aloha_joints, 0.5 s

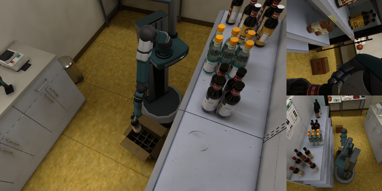R joints 58 36 124 -29 -40, 333 -463 926, -17 -46 -87, 89 -46 7, 25, tips 15 28 124, 22 67 125, 5 69 125. Torso joints 694. Base. Camera 900 -599 2104, -49 21 -85, 53 84 -10
[1.019, 0.631, 2.169, -0.514, -0.698, 0.26, 0.015, 0.028, 0.124, 0.022, 0.067, 0.125, 0.005, 0.069, 0.125, 0.694, 0.000, 0.000, 0.000]

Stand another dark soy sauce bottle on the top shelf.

[1.017, 0.636, 2.173, -0.524, -0.697, 0.11, 0.018, 0.057, 0.113, 0.020, 0.046, 0.117, 0.005, 0.061, 0.122, 0.747, 0.000, 0.000, 0.000]
